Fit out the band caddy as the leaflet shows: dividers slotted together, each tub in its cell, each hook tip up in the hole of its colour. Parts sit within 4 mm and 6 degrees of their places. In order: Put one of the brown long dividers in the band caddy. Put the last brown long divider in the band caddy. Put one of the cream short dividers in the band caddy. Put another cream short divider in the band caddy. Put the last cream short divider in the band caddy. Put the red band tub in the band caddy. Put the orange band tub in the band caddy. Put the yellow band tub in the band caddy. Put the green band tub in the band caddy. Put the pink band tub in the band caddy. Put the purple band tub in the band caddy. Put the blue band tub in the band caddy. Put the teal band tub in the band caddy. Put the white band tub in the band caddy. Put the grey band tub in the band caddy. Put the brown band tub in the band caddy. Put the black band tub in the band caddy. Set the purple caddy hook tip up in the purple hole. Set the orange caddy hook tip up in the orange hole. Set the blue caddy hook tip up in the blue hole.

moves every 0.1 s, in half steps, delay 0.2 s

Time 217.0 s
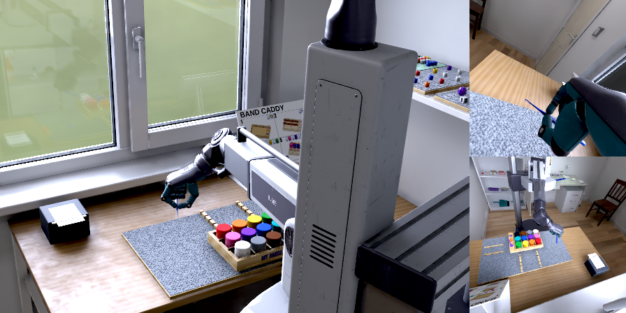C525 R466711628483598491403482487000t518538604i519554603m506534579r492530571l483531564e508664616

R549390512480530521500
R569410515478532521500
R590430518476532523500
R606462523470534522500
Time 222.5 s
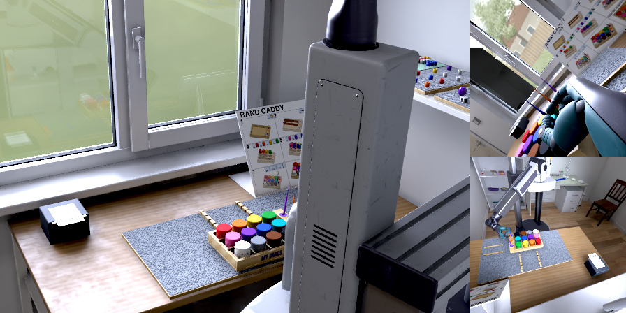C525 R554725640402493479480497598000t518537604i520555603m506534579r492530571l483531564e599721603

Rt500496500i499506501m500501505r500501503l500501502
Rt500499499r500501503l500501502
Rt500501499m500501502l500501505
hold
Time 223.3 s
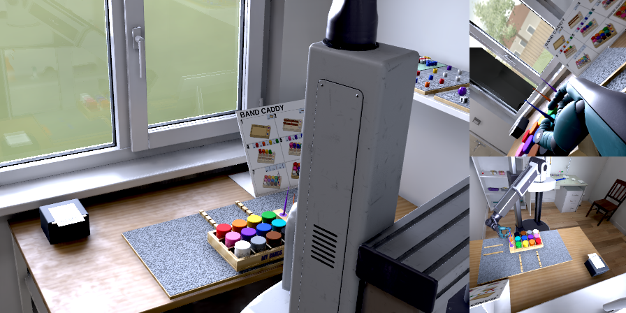C525 R554725640402493479480497598004t518531604i518565605m506536586r492531578l482532570e599721603

R523498506
R531494507
R529480507501498494500t500496500i500503500
R513458506504494485500t499493500i499507500
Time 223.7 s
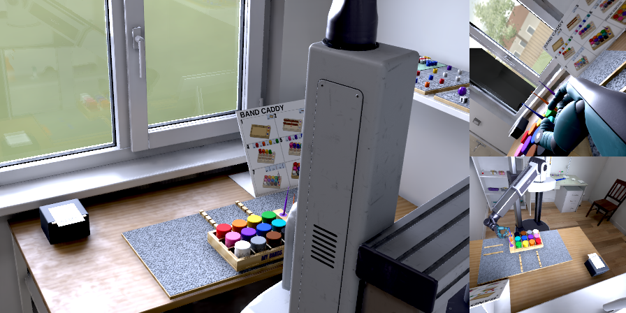C525 R558725641402493480480497598004t518531604i518565605m506536586r491531578l482532570e602721604

R501430508510490473500t499490502i499510500
R496404515514488462500t499493501
R497394534517486454500
R497402556518484452500
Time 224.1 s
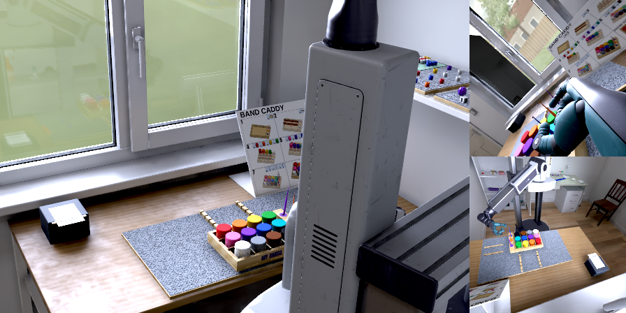C525 R561714642404508474474496596016t517523605i517572605m506536587r491531578l482532570e606709607

R498430579518484452500t500499500
R498462599518486452500
R497490593515488458500
R498510566511492469500
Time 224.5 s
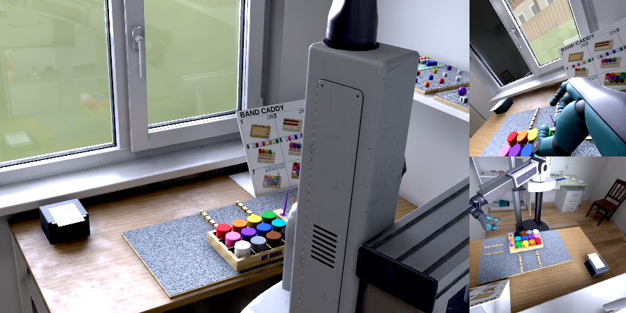C525 R561697656417546467461495592019t517521605i517575605m506536587r491531578l482532570e606677622

R498516536509496481500
R498508514
R496502501500500498500
R496500499
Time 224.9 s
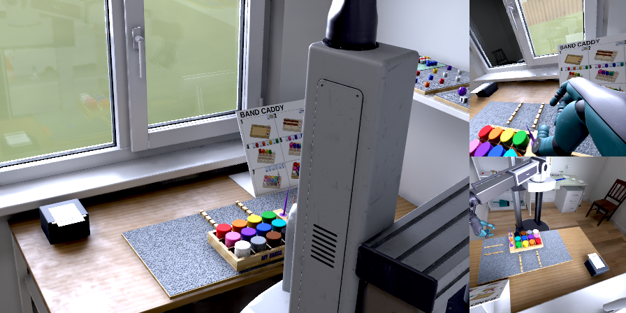C525 R562700669430564467455497589020t517521605i517575605m506536587r491531578l482532570e603668638

hold
Rt500499501i500501502m500500501
Rt501496506i500508509m499506511
Rt502486514i502518514m498525529
Rt500476515i504523511m499548534
Rt497475510i506519505m501556524
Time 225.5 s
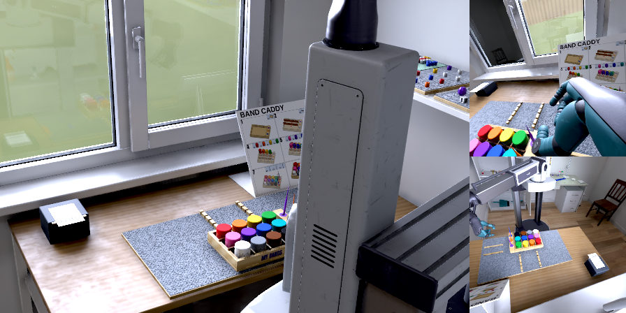C525 R562700668430564467455497589022t517520607i517577608m506537589r491531578l482532570e603668638

Rt499484504i505511501m502543510
Rt500491501i503505500m501526501
Rt501496500
Rt498498500
